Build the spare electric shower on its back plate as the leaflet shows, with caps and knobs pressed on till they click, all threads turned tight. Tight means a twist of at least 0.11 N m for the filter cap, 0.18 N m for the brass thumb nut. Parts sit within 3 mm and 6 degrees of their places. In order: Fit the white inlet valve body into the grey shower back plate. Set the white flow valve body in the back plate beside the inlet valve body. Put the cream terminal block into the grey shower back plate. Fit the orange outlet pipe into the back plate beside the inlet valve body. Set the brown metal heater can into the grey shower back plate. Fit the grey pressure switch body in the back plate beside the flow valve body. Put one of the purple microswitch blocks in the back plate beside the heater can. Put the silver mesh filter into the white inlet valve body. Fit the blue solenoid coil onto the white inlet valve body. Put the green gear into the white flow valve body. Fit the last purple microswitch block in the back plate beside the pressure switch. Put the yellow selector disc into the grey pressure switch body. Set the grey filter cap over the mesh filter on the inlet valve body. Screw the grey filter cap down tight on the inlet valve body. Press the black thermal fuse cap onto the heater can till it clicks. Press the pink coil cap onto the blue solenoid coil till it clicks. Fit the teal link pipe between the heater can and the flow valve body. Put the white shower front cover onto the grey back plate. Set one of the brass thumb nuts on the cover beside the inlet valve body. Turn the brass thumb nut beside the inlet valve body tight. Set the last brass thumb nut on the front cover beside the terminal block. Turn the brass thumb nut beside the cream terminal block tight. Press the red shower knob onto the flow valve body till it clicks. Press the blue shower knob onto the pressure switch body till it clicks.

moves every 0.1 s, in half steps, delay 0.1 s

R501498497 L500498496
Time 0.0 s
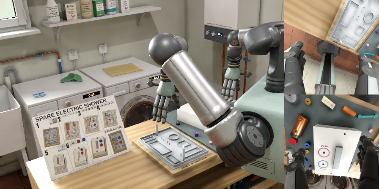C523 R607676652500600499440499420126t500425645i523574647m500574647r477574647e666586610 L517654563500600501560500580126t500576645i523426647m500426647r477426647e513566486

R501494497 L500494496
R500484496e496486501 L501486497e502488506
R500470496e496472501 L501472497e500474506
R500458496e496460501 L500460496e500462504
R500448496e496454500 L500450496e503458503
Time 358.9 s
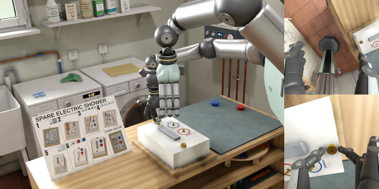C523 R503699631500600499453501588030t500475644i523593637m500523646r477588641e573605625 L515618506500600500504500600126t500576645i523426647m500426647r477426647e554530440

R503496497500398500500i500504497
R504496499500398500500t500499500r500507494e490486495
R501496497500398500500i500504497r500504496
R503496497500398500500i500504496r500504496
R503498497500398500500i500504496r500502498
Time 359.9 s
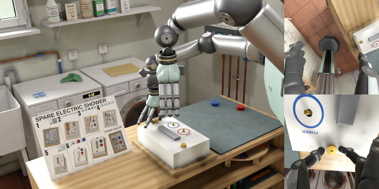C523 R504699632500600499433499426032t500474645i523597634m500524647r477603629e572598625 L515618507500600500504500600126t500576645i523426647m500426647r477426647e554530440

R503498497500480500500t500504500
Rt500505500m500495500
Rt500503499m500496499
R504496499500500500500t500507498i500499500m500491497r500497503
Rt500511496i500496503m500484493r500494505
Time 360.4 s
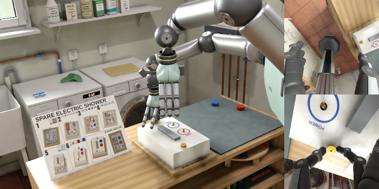C523 R504699631500600499455499411023t500478645i523601630m500519647r477603629e572598625 L515618507500600500504500600126t500576645i523426647m500426647r477426647e554530440

Rt500513496i500493505m500481492r500494505
Rt500512496i500494505r500494505
R503498497500506500500i500496503m500481493r500494505
R503498497500516500500i500498501r500494505
R503498497502550499500r500493505
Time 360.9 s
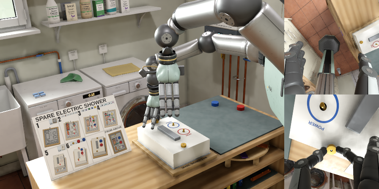C523 R504699631500600499452499412019t500480644i523591639m500517646r477595636e572598625 L515618507500600500504500600126t500576645i523426647m500426647r477426647e554530440

R503498497502582499500i500498501
R503498497500598500500i500496503
R504498499500600500500i500494503r500498501e494510496
R504498499500600500500i500496502r500497502
R503498497500600500500i500499500r500497502
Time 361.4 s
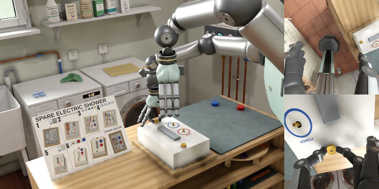C523 R503699631500600499404500473019t500480644i523585642m500517646r477588640e572600625 L515618507500600500504500600126t500576645i523426647m500426647r477426647e554530440

R503498497500600500500i500497501r500497502
R503498497500600500500i500496502r500499500
R503498497500600500500
R503500497500600500500t500509497m500486495e496508495
R503498497500600500500t500503499i500501500m500495498r500501500
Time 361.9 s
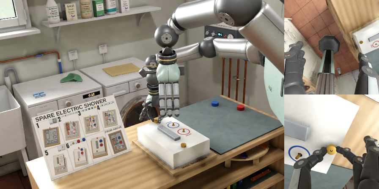C523 R503699632500600499422501563019t500480644i523581644m500517646r477585642e573604625 L515618507500600500504500600126t500576645i523426647m500426647r477426647e554530440

R503498497500592500500t500499500i500502499m500500501r500500501
R503500497500558500500m500501500
Rt500498500i500501499
R502498495500504500500m500500499
Rt500496500m500502499
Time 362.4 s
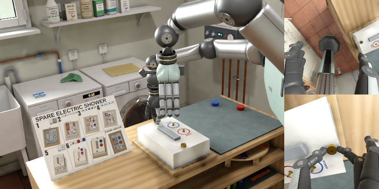C523 R503700632500600499465501594022t500479644i523582643m500519647r477586642e573605625 L515618507500600500504500600126t500576645i523426647m500426647r477426647e554530440

Rt500495500i500507496m500505499r500506496
Rt500496500i500513492m500505499r500510493
R502496499503492501500i500513491m500504500r500509494
R502494499503458501500i500513491m500501501r500511491
R502494499502420499500i500509493r500509493
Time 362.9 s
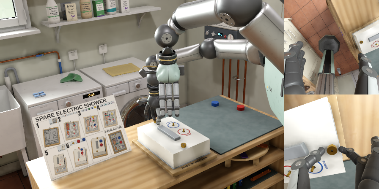C523 R503700631500600499464501593032t500475645i523593637m500524646r477593637e573605625 L515618506500600500504500600126t500576645i523426647m500426647r477426647e554530440

R504496499500402500500i500506495r500507494
R503496497500400500500r500507494e492486496
R504496499500398500500i500503497r500504496
R503496497500398500500i500503498r500502498
R505498496500400500500
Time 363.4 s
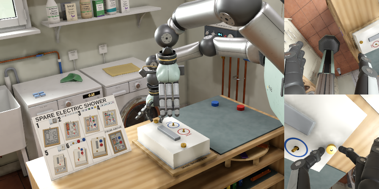C523 R503699632500600499406500534032t500474645i523599632m500524647r477602630e573602626 L515618507500600500504500600126t500576645i523426647m500426647r477426647e554530440

R503496497500402500500i500503497
R502498499500400500500e491486493
R501498497500400500500
R503496497501400502500
R504496499501406502500t500501501m500498500
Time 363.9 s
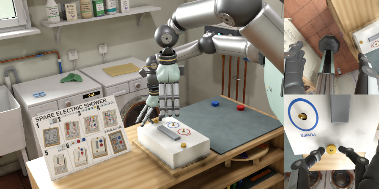C523 R503699632500600499417499444032t500474645i523602629m500524647r477602629e572599625 L515618507500600500504500600126t500576645i523426647m500426647r477426647e554530440

R504496499500442500500t500504501m500495500
R503498497500480500500t500504500m500495500
Rt500505500m500495500
Rt500503499i500499501m500496499
Rt500507498i500496503m500490497r500497503
Rt500511496i500494505m500484493r500494505
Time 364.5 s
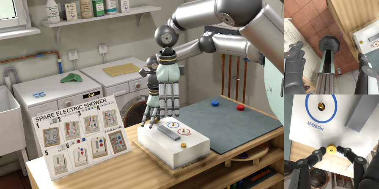C523 R504699632499600498450498413023t500478645i523603629m500519647r477602629e572598626 L515618507500600500504500600126t500576645i523426647m500426647r477426647e554530440

R503498497500506500500t500513495i500494505m500481492
R503498497500518500500i500494505r500494505
R502496499500548500500i500494505m500482493r500494505
R501496497500580500500t500512496i500493505r500493505
R503498497502596499500i500493504e492510495
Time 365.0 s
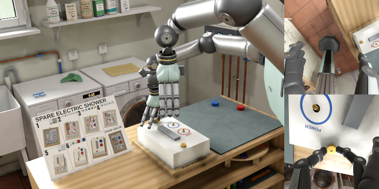C523 R504699632499600498436498424019t500480644i523595636m500517646r477596635e572599626 L515618507500600500504500600126t500576645i523426647m500426647r477426647e554530440

R504498499500596500500i500493504r500496503
R502498499500598500500i500493504r500495503
R502498499500600500500i500493504
R503498497500598500500i500493504r500498501
R503498497500598500500i500494503r500498501e496508495
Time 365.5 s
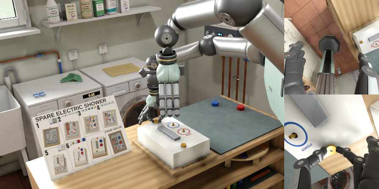C523 R503699632500600499400500504019t500480644i523584642m500517646r477587641e573602626 L515618506500600500504500600126t500576645i523426647m500426647r477426647e554530440

R503498497500598500500r500497501
R503498497500596500500t500509497m500486495r500498501
R503498497500598500500t500503499i500501499m500495499r500501500
R503498497500592500500t500499500i500502499m500501500r500503499
R501498497500556500500
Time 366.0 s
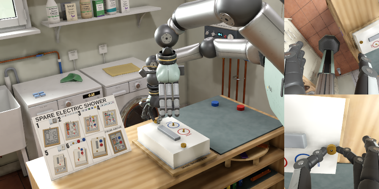C523 R503700632500600499435500576019t500481644i523579645m500517646r477584643e573605625 L515618507500600500504500600126t500576645i523426647m500426647r477426647e554530440

R501498497500520500500t500499500
Rt500499500m500500499
Rt500497500m500502500
Rt500496500m500503500
Rt500496500m500503500
Rt500498500i500509495m500503500r500505496
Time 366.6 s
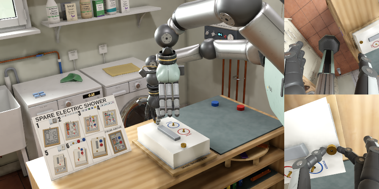C523 R503700632500600499465501594025t500478645i523581644m500520646r477587642e573606625 L515618507500600500504500600126t500576645i523426647m500426647r477426647e554530440

R504496499500492500500t500499500i500514492r500506496
R506496498500452500500i500514492r500512491
R506496498500410500500t500499500i500513491r500512491e495486498
R503496497500390500500i500508493
R503496497502386499500i500505496r500506494
